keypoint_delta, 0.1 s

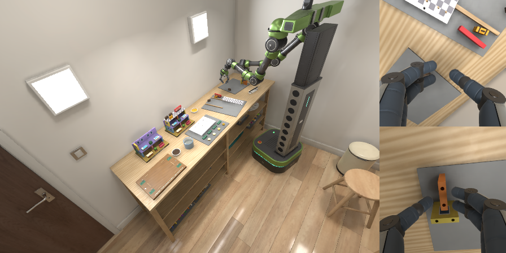R 529 1081 2009, 1 100 0, -77 1 -64, 28, tips 0 -23 145, 12 21 147, -12 21 147. L 249 987 1834, 0 100 0, -98 0 18, 19, tips 0 19 145, 12 -17 147, -12 -17 147. Base. Camera 2005, -10 65 75, 99 16 0

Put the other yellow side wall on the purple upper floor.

R501517500492500493506500505t500505500i500494500m500495500 L500500500504500499495500501t500500500i500500500m500500500 B500500500
